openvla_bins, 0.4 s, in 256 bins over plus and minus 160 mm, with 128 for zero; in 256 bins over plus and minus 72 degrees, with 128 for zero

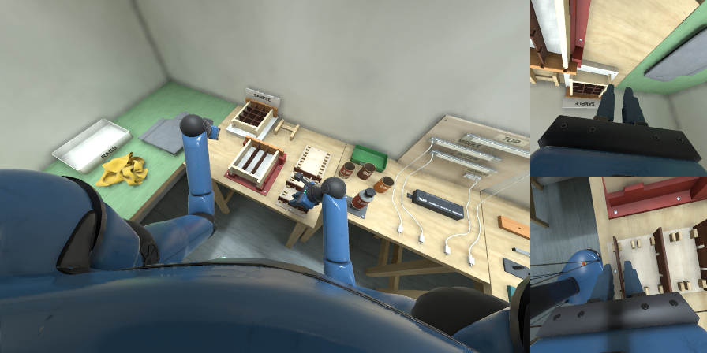R 125 99 755, -41 27 87, 47 -76 46, 22. L -229 -190 774, -3 -15 99, -97 -25 -6, 18. Base. Camera 771, 0 -52 -85

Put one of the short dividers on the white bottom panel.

128 129 130 128 128 128 60 127 128 128 128 128 128 49 128 128 128
